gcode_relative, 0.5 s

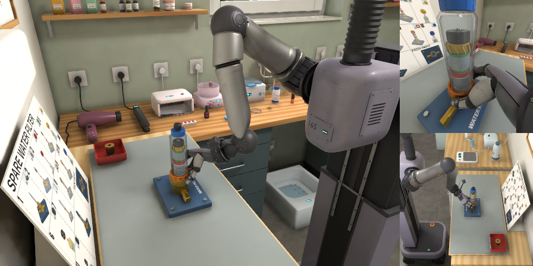R 461 -128 73, 73 15 -67, 20 -98 0, 51, tips 11 6 104, 20 70 105, 5 70 105, -8 36 47. Base. Camera 653 501 533, -33 -83 -45, -93 37 -1

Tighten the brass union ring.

G91 G1 X1.0 Y3.0 Z-0.8 A0.0 B0.2 C-46.2 S36.4
